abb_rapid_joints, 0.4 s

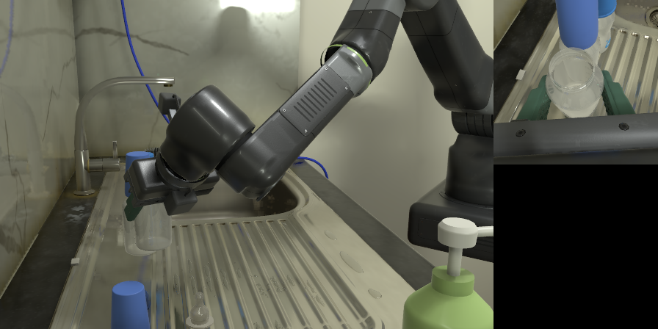R joints -79 66 55 -51 77 120, 393 603 946, 72 -27 -64, -35 -94 0, 52. Torso joints 474. Camera -139 1115 1187, 56 -79 -23, -82 -58 0
MoveAbsJ [-78.8,66.0,54.7,-50.9,77.4,119.8], vmax, fine, tool0;
g_MoveTo 51.6;
Set_torso [474.0];

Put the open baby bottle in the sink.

MoveAbsJ [-79.4,64.0,56.8,-50.6,77.9,120.1], vmax, fine, tool0;
g_MoveTo 41.7;
